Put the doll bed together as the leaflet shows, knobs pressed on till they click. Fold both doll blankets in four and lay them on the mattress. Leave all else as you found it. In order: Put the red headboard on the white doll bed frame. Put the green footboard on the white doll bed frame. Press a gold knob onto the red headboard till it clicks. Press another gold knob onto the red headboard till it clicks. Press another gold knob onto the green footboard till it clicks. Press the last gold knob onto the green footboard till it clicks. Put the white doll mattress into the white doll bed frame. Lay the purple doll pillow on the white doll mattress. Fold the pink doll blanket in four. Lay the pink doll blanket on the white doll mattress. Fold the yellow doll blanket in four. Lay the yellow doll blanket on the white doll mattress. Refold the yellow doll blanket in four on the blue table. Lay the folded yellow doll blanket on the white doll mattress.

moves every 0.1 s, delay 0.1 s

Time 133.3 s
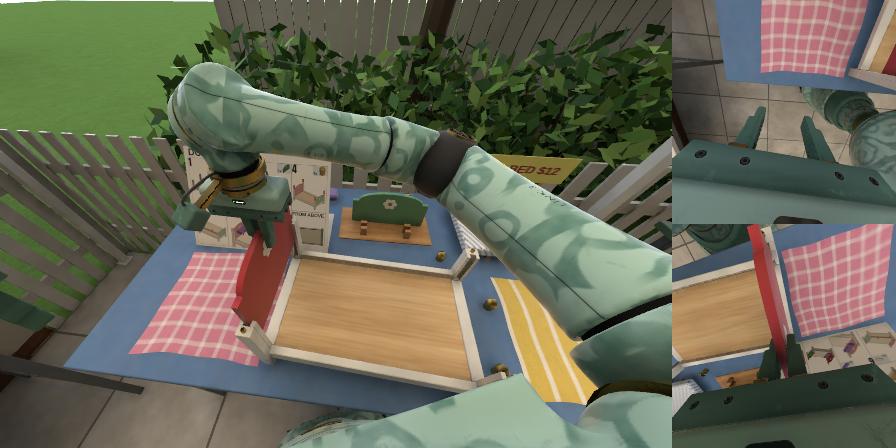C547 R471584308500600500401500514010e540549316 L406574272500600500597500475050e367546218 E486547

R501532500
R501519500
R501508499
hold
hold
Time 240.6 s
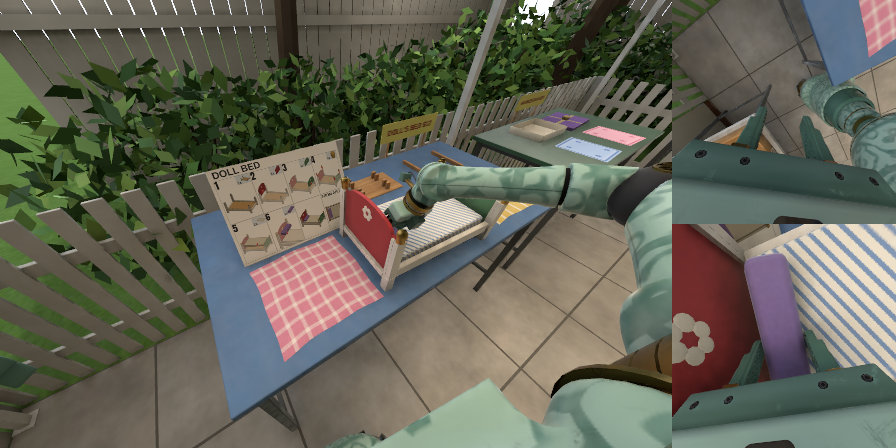C543 R540618363468592522586518548058e610547307 L406582267502600502598499479047e369550205 E478543

R509450493499494496500 L530529539505514497500
R505442495499488492500 L532530537505513497500
R500441494499483489500e492477506 L536532533505513497500e522540533
R496443490498480487494e487474510 L540533528505513498497e526542529
R491456481498477485500 L542532523505512498500e529541525
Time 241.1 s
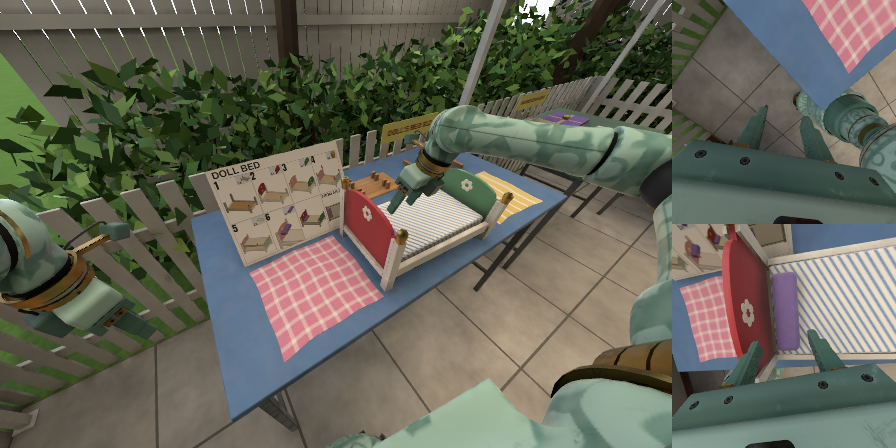C543 R543590360476596516577508563058e613539305 L424599287508599508589496455047e377568227 E478543

R486473472498475484497 L544532520505512497500e533541520
R481488465499474483500 L545533518505513497500e536541516
R478496461499474483497 L546533515505513498500e538539512
R477499460498474483500 L548532508505513497500e539538507
R478500460498474483497 L549530502505513497497e540536500
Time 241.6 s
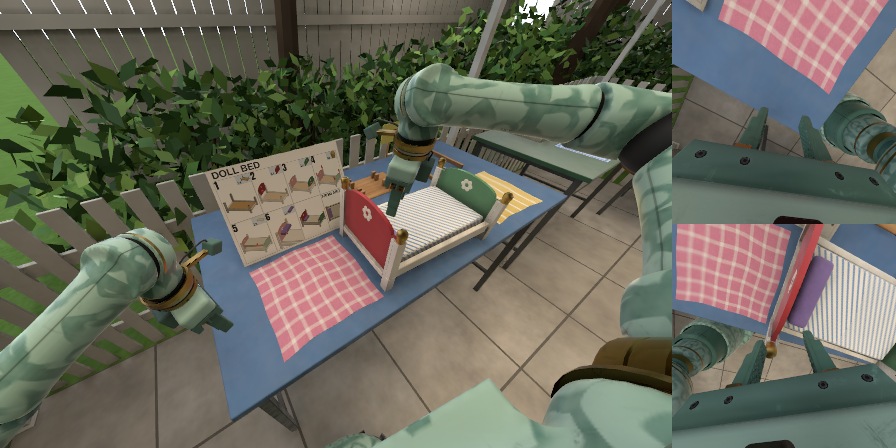C543 R534580343500600509540492591052e602529311 L447617297515598513576497435044e395590238 E478543

R479505463498475483500 L550530497505513497500e540534496
R482514467499475483497 L551529494504514497500e540531492
R487532476499475484500 L551529493504514497500
R492547485498477486500 L546526493505512498500
R497556493498480488500 L529516494503507499500
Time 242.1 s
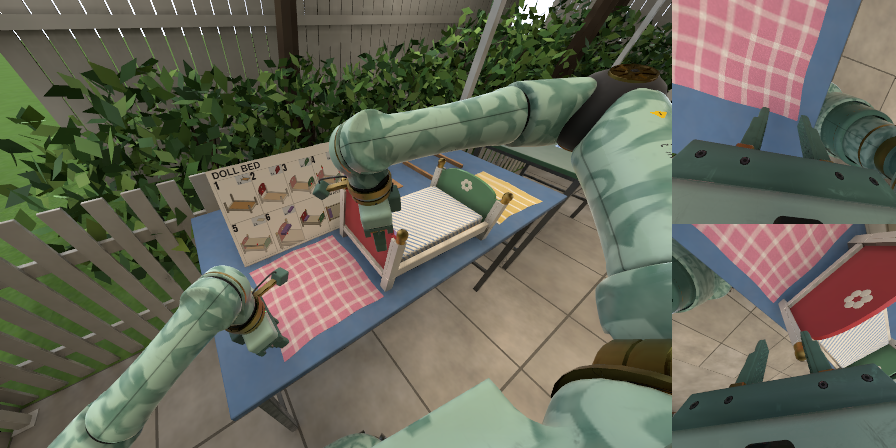C543 R525588327524596513495488599046e583524320 L472631296523596515559498419041e417607237 E478543

R501558498499482489496 L511505497
R501559500500483490500
R501559501500484490500 L501500500
R502559501500484490500e481545502
R502555501500485491500e485545498
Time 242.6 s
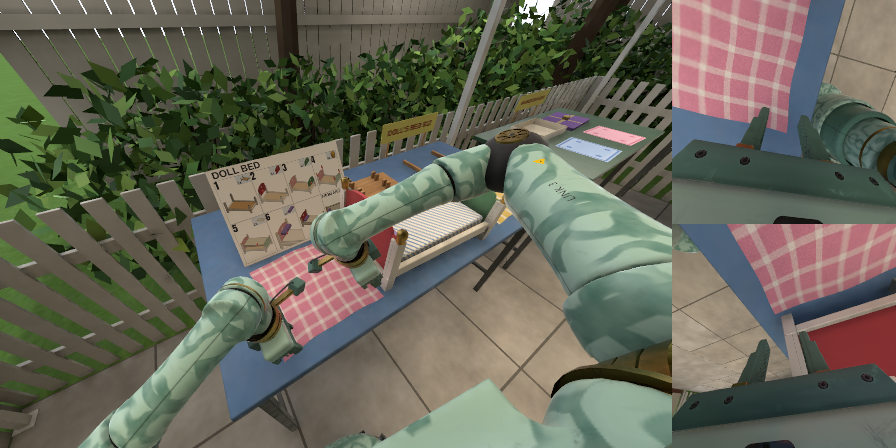C543 R525623326541588523457496590042e569544326 L479635295525596516554500416041e422610235 E478543

R502534501500490495500e492528497
R501511500500496499497
R500501500500500500497
R500500500500500500497
hold
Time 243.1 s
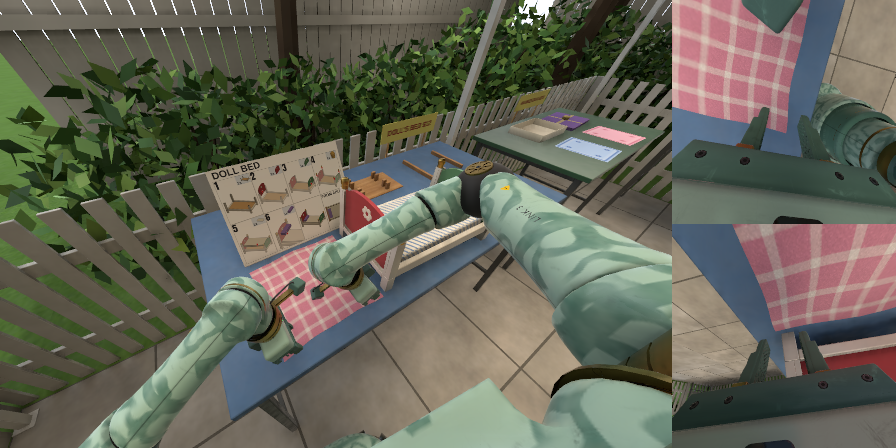C543 R525635326544586527447500585042e564556325 L479636295525596516554500416041e422610235 E478543

hold
R501499500500501500497
hold
R500500500
hold
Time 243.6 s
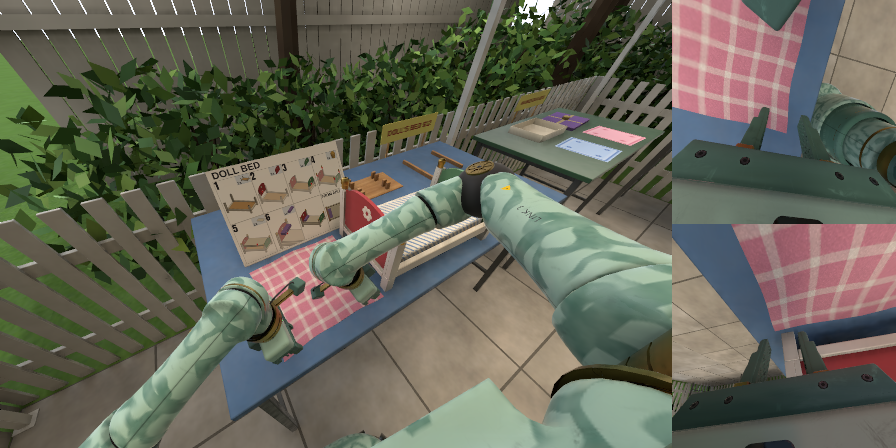C543 R525635326544586527447500585039e564556325 L479636295525596516554500416041e422610235 E478543

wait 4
R500499499
hold
hold
hold
R503512500 L501512501
R505523500 L501523502
R504525499 L501524502
R501520499 L500520501
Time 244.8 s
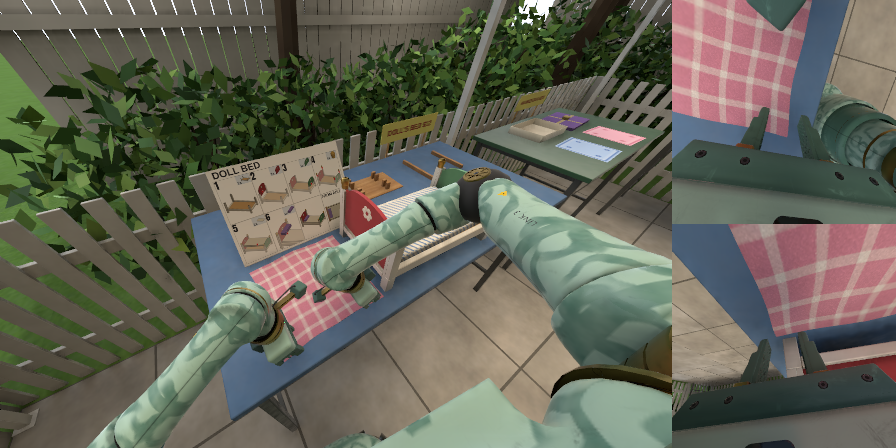C543 R526639326544586527447501585039e564560324 L480639296525596515554500416041e423611233 E478543

R500515499 L500515499
R500510500 L500511499e503505493
R501506500
R501506500 L500507499
hold
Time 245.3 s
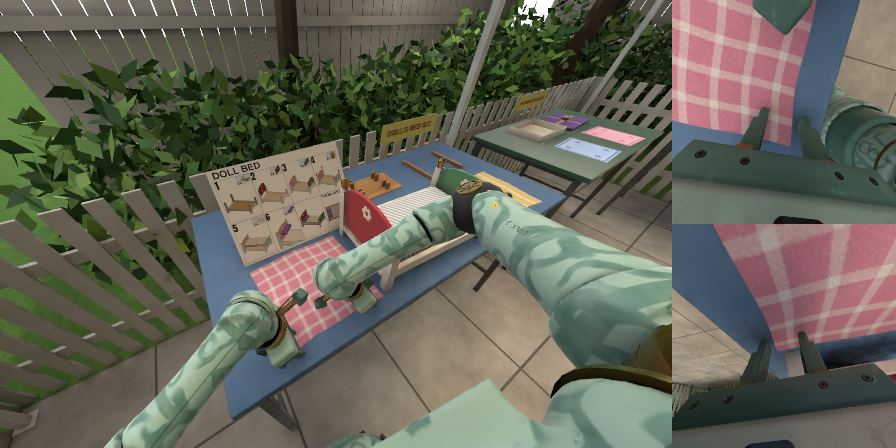C543 R526646327544585528447499585039e563564324 L479647297524595517554501416042e424613231 E478543

hold
R501504500499499500491 L500505499498501499489
R500503501498499500481 L500504500498501499479
R500503501498500500500 L499503500
R501503500499501500490 L500503499498500500490
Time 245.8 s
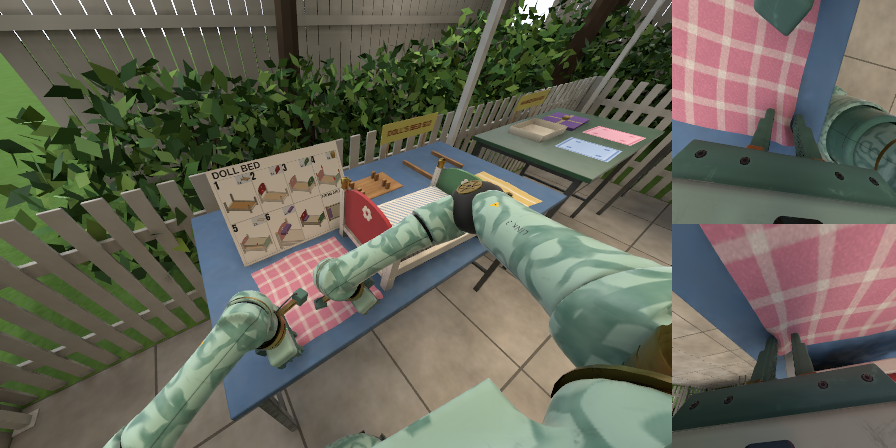C543 R526646327543585529446499584019e564564324 L479646297525595517553501415021e424613231 E478543

R501503500499500500500 L500503500
R501503500499500500495 L500503500499500499495
R501503500499500500495 L500503501499500499495
R500503501 L499504501
hold
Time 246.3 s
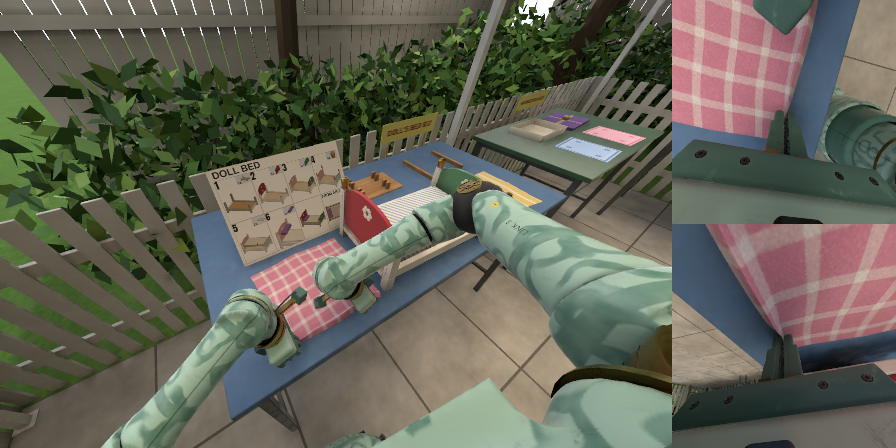C543 R526646327544585528446499584003e563564324 L479646297526595516553500415003e424612231 E478543

hold
hold
hold
R499486499 L498486499
R497470496 L495470496
R493462491 L491462491
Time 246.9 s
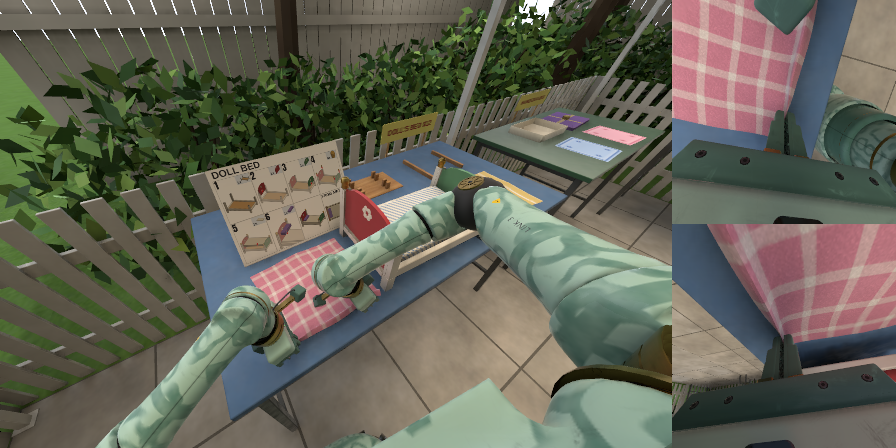C543 R525642326543586528446500584002e563562323 L479642296526595515553499415003e424612231 E478543

R489463486 L487463485
R486464484 L485464484e478487505
R485465484 L484465484e476484506
R486465484 L484466483500500501500
R487468484 L486468484
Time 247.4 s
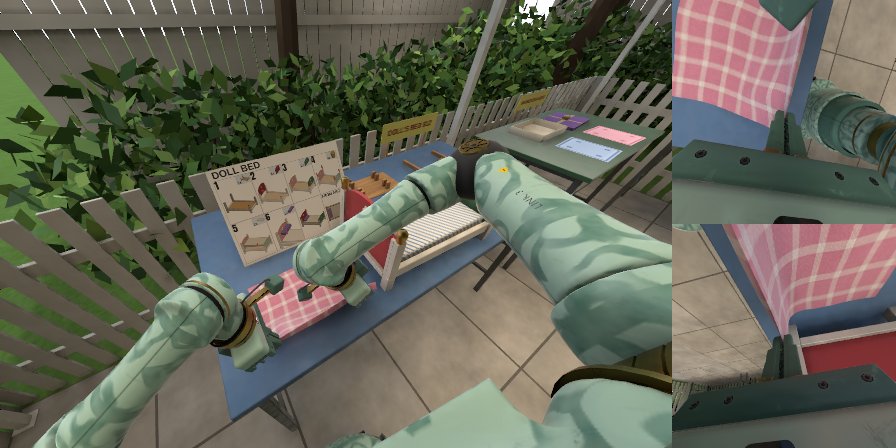C543 R520625320543586528446499584002e558548326 L472625289526595516553500415003e413605235 E478543

R492480490 L491480489499500500500
R498492496 L496492496
hold
R501499500 L500499499
hold
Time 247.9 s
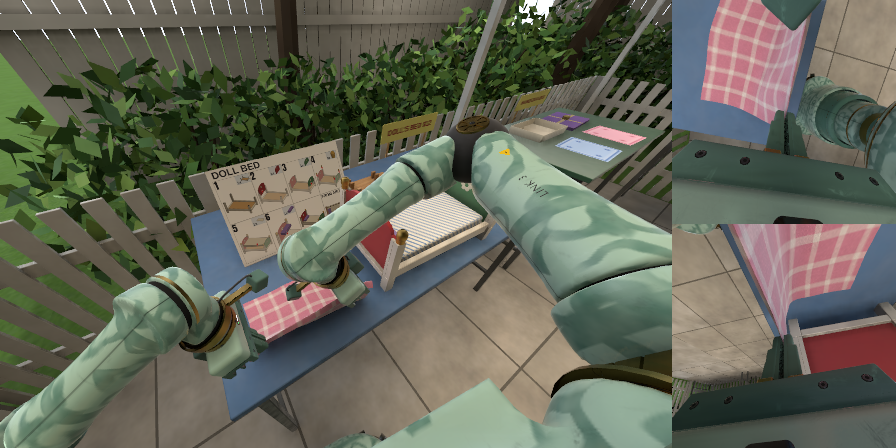C543 R516616315543586528446500584002e553539326 L468616285525595516554500416003e404599237 E478543

hold
hold
hold
hold
R492510514 L493507513e506506497
R484519528 L486515527e511511496
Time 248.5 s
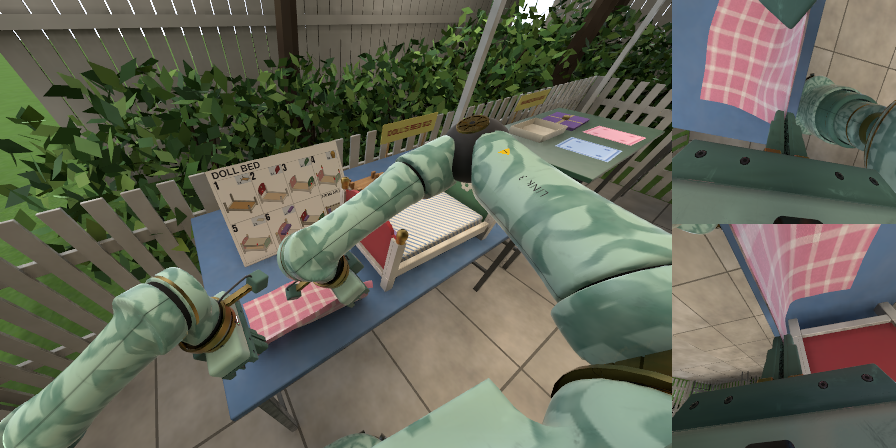C543 R516616316543586528446500584002e553539326 L468616286525595516553500415003e404599237 E478543

R481524533 L483518533e513511498
R481524533 L483517533e513508501
R483526530 L483517532e514507503
R485530527 L484519531
R488533523 L485524529
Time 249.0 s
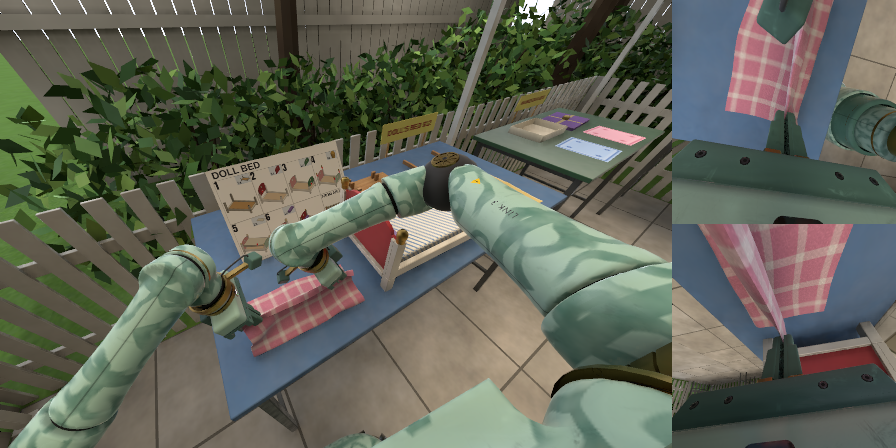C543 R506629333544585527447501585002e548552325 L459626303525596515553499415003e411603237 E478543

R490533519 L487528526
R493528514 L490529520
R495521510 L492528516
R497512505 L494524512
L495519508
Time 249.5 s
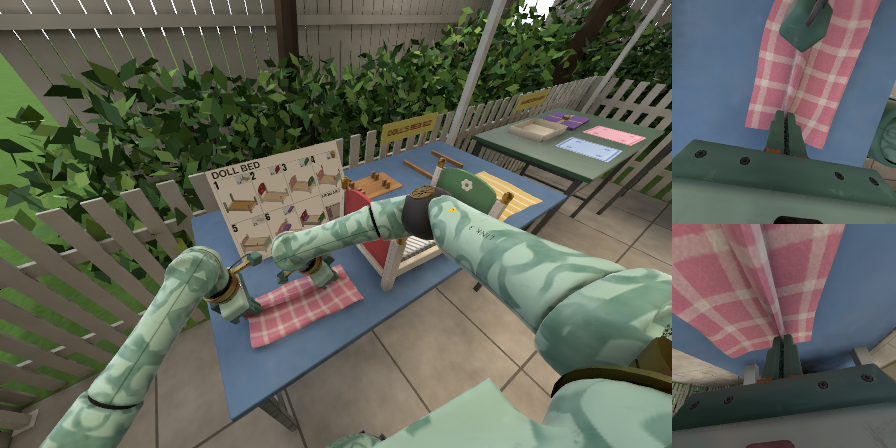C543 R502644341544585527447501585002e542566321 L453641315525596515553499415003e418606239 E478543

L497510504
L500503501
hold
R500500500 L500500500
hold
R499500500500500500518 L500500501500500500517
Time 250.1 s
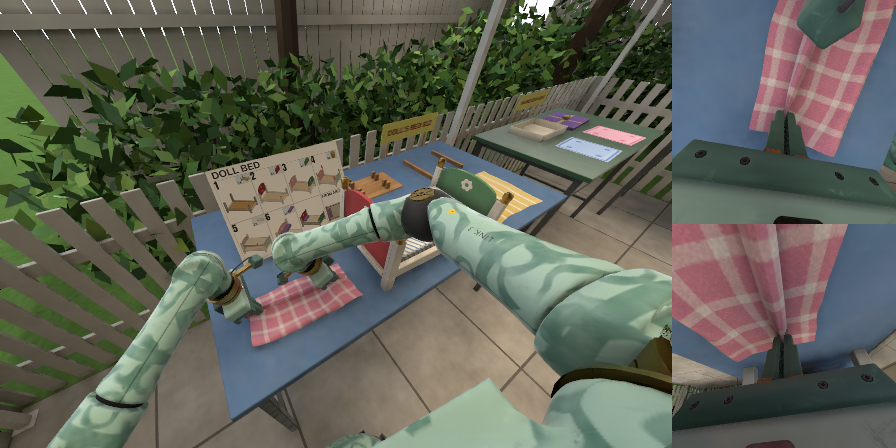C543 R501644341544586528446500584002e542566321 L452645316525596516554500416003e419606239 E478543

R498501503 L499501503
R496501508500500500512 L496501507500500500509
R492500517 L491500517
R489496523500500500504 L488497523500500500504
R489487522 L489489523
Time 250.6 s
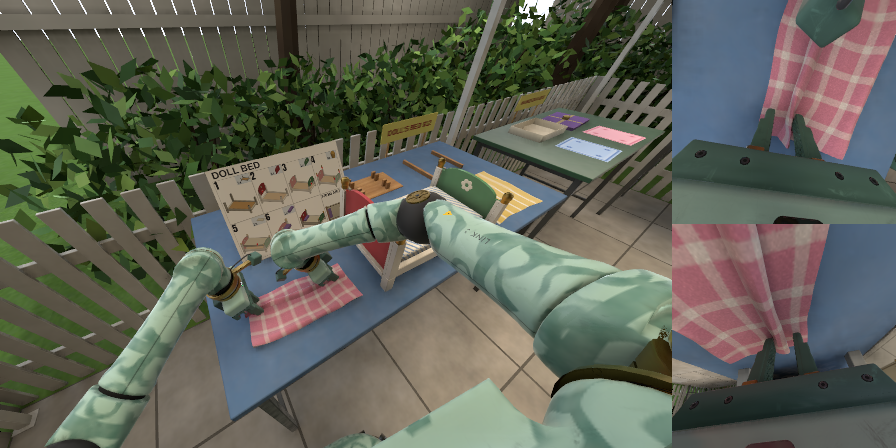C543 R499645346544586528446500584026e540567320 L450645321525596515554500416026e420605242 E478543

R491478515500501501500 L492480517501501500500e502489516
R494470502501504504500 L497470506501504501500
R496470489503509507504 L501469498501509502504
R495481481504517512500 L502481495501519504500
R493493475505523517503 L503493494501527505503
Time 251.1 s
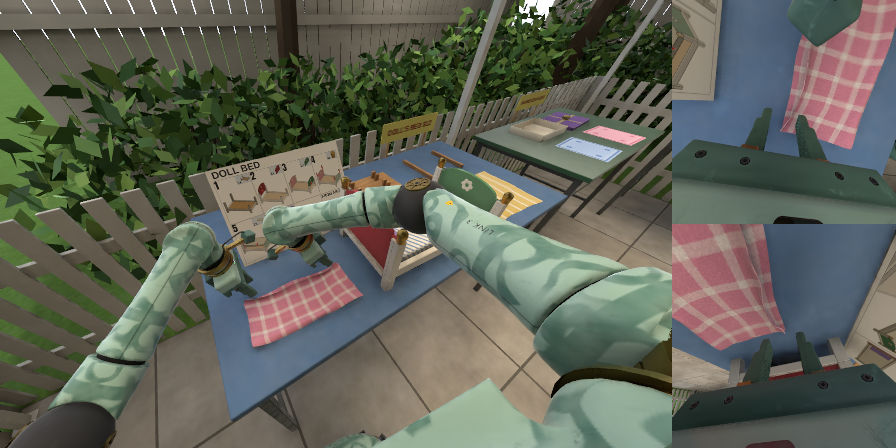C543 R495635351542587526450497587034e539561321 L447635327525596515549500413034e419599250 E478543

R492499474505525519500 L503499494502529506500
R492500473505525519504 L504500493502530506504
R492499471505525519500 L504500492501530506500
R491498470505525519503 L503500492501529506503
R491499471504525519500 L503501493501529505500e505500502
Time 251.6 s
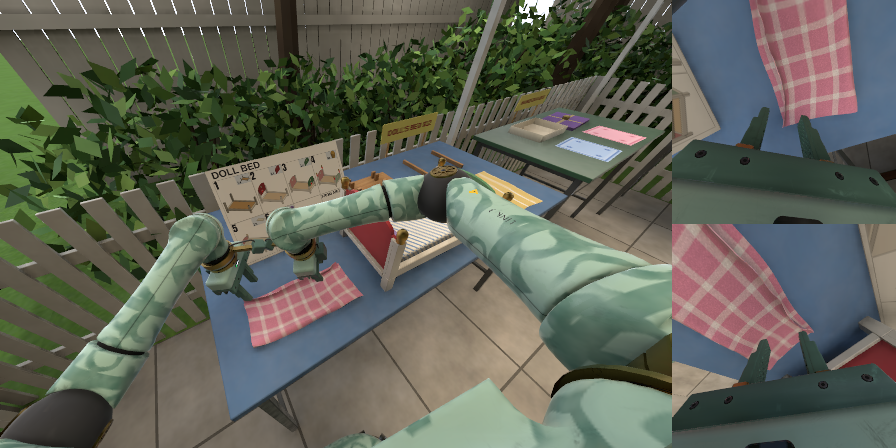C543 R491631336520596522500478598041e549558324 L448632324519598505495506400041e418596253 E478543

R491499472504525519503 L503501493501530505504
R491498472505525518500 L504501492502530506500
R492498472505525518503e509508499 L504500493502529506503
R492498473505525519500 L503501494501529506500
R491497475505525519503 L502500495501530506504
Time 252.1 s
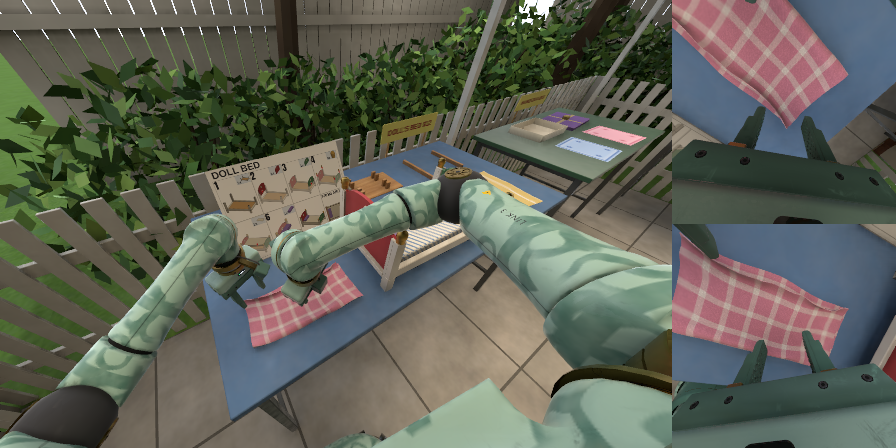C543 R486630321497596527552479583050e555560324 L450633320510600500441506419051e420595254 E478543

R490498475505525519500 L502500495502529505500
R486498475505523518500 L502500495502525504500
R476500475504519515500 L501500497501514503500
R465504476503514511500 L500500499500504501500
R452507478501507505500
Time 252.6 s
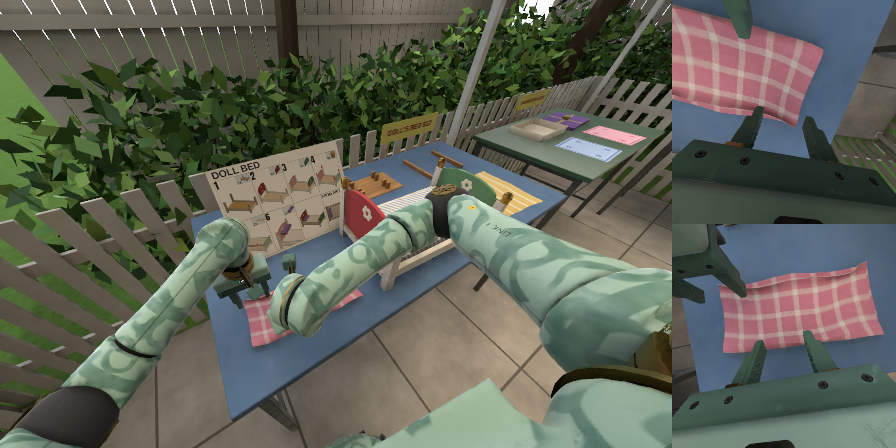C543 R478630307480589540586496551053e549567322 L451633318500600500411500454055e420596254 E478543

R452508482500502501503 L500500499500500500500
R471504489
R491500496
L501499500
R500500501
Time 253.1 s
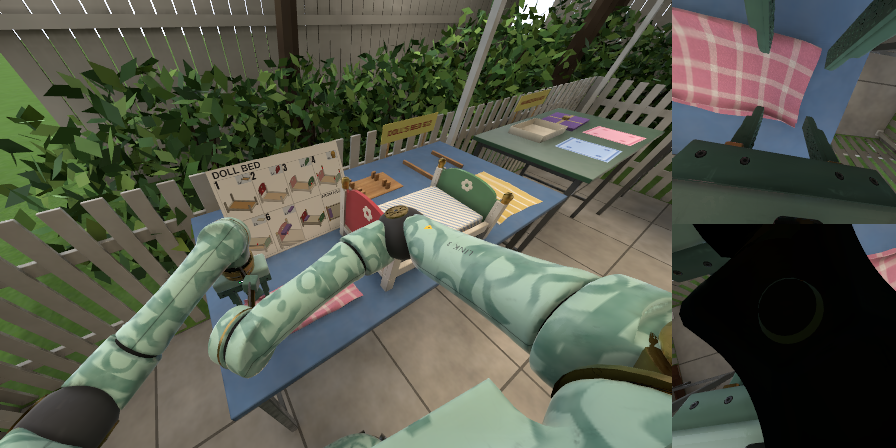C543 R461633300479588543589499545056e531572315 L451634317500600500411500455055e420596254 E478543

hold
hold
hold
hold
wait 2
L501499500
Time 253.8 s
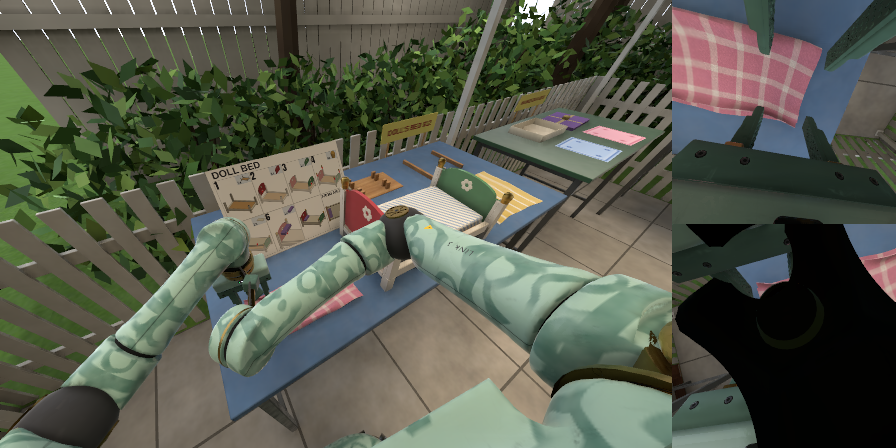C543 R460633300479588543589500545056e531572315 L451634317500600500411500455055e420596254 E478543

hold
hold
R501513505500499500500 L499512505500499500500
R501525509500497500500 L499525509500497500500
R501528507 L500528507
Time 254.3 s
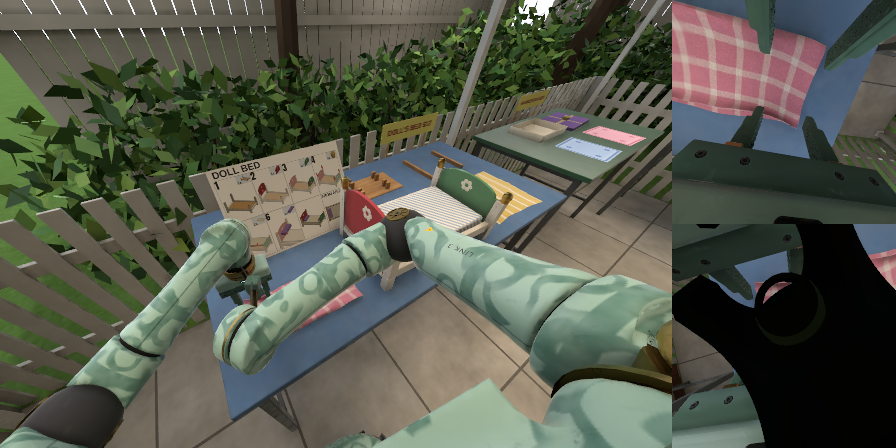C543 R460635301478588543589500546056e532573315 L451635319500600500411500454055e421596254 E478543

R501524503 L500524503
R500518500 L500517500
R500512500 L500512499
R501506500500500501497
R501505500500500500500 L500503499
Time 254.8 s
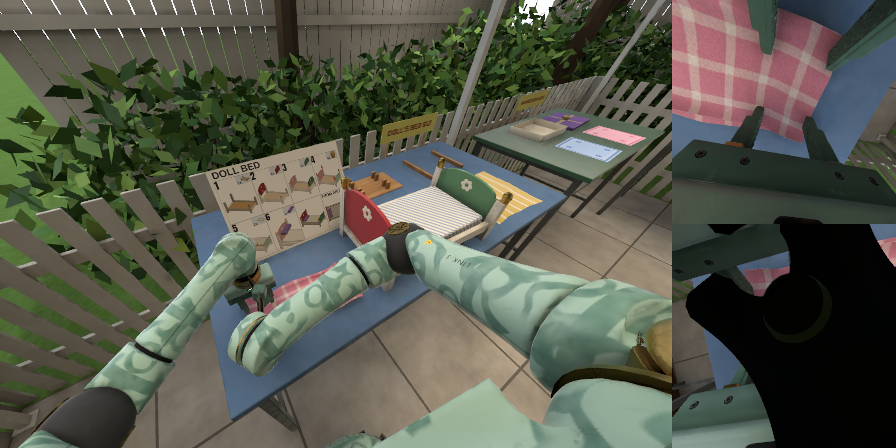C543 R460646303477588542588500548056e534579313 L451647321500600500412500452055e424598253 E478543

hold
hold
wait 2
R502504500500500499490 L500503499499500500490
R502504501500500499490 L501503500499500500490
R502504501500500498490 L501503500499500500490
